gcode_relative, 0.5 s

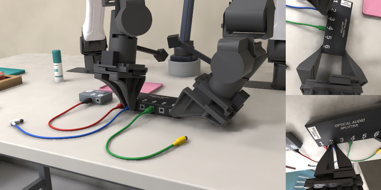R 380 20 19, 22 -2 -97, 9 100 0, 9. L 348 125 17, -6 -57 -82, -100 9 1, 60. Camera 991 379 256, -84 -45 -29, -46 89 -4

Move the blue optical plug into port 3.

T1 G91 G1 X79.8 Y-6.3 Z15.1 A2.8 B-14.8 C-5.9 S0.0
T2 G91 G1 X0.0 Y0.0 Z0.0 A0.0 B0.0 C0.0 S49.4
